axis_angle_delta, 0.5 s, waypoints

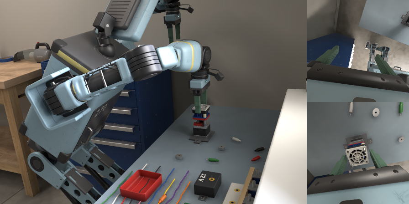R 508 53 129, -1 0 -100, -10 -100 0, 70. L 309 417 342, 0 0 -100, 0 -100 0, 110. Base. Camera 783 -1174 599, -34 88 -33, 94 33 -9

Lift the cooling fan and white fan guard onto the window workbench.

right position: 0.0 0.0 -0.4; rotation: 0.55 -0.69 -0.47 0.2; gripper: 5.0
left position: 0.0 0.0 0.0
base: 0.0 0.0 0.0
